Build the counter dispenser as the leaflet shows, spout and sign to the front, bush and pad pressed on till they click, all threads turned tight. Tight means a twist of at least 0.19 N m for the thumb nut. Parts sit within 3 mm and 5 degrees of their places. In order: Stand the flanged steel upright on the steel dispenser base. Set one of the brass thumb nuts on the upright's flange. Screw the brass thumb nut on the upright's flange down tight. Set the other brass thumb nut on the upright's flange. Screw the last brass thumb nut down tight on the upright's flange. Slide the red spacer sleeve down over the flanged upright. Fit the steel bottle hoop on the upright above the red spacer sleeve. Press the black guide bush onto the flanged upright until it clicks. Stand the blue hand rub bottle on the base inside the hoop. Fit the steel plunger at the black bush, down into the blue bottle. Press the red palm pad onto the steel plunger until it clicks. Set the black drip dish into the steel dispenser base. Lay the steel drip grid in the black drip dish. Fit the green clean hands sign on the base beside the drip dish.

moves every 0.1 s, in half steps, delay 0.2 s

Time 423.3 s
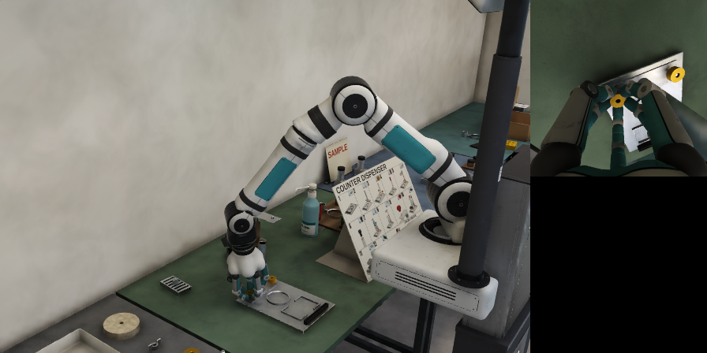C522 R495730602512598517594494467019t500482647i516493646m510514646r489514646l482494646e553591590

R504508501
Rt499511494r509486491
R507504501
R506504499
hold
R504506501
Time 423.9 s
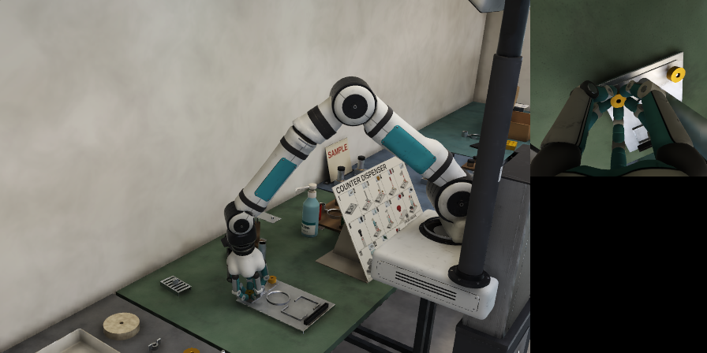C522 R495730601513598517594494467019t500482646i517493646m510514646r490514646l483494645e553591590

R504508501
hold
R506508499
R505506497
hold
R504504495i486506492r507486491l511507494
hold
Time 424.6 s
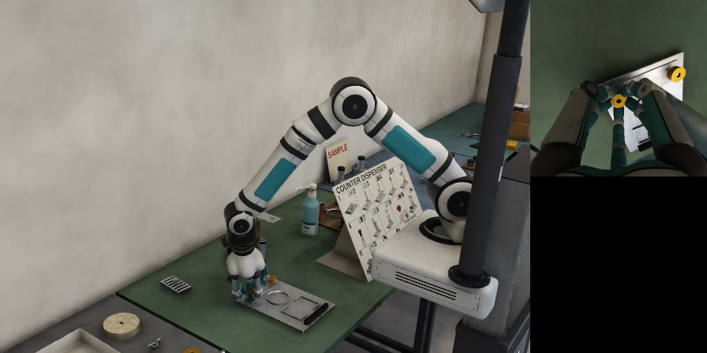C522 R495730601513598517594494466019t500482646i517493646m511513646r490514646l483494645e553591590

R504504495
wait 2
R503500500500500500500t500507497i491503496m494493496r504492496l506504497
Rt500501499i498501499m499499499r501498499l501501499
Rt500499500i501500500m501500500r500500499l500500499
Rm501500500r500500499l499500500
Rt500499500i500500499r499500500
Ri500500499m500501499r499501500l499500500
Rt500496499i503499499m502504499r497503500l496499500
Rt500491499i508498499m505508499r495507500l491498500
